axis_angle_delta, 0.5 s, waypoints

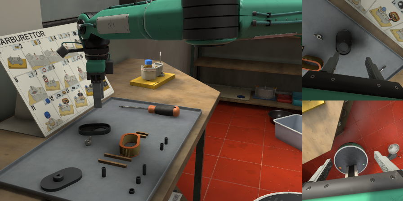R 487 -116 259, 0 0 -100, 0 -100 0, 110. L 576 570 91, 0 -1 -100, 66 -76 0, 68. Base. Camera -62 1171 404, 56 -75 -34, -80 -60 1

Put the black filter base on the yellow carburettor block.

right position: 0.0 0.0 0.0
left position: -1.3 3.6 -3.2; rotation: 0.15 0.02 0.99 2.8
base: 0.0 0.0 0.0
